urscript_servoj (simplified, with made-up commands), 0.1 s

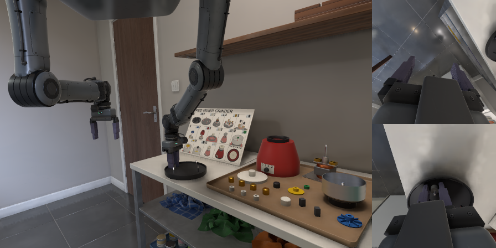R joints 17 -3 -30 49 -13 -64 -13, 436 -57 29, 0 0 -100, 82 -57 0, 26. L joints -8 2 -6 104 14 -96 -16, 381 234 189, 0 0 -100, -15 -99 0, 94. Torso joints 711. Base. Camera -559 -178 365, 99 5 -14, 5 -100 -5
right: servoj([0.2957, -0.0564, -0.5249, 0.8493, -0.2280, -1.1222, -0.2354])
right: rq_move(184)
left: servoj([-0.1463, 0.0394, -0.1095, 1.8156, 0.2447, -1.6706, -0.2834])
left: rq_move(0)
set_torso([0.711])
set_base([0.000, 0.000, 0.0000])

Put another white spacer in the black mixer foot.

right: servoj([0.2952, -0.0561, -0.5243, 0.8506, -0.2284, -1.1229, -0.2354])
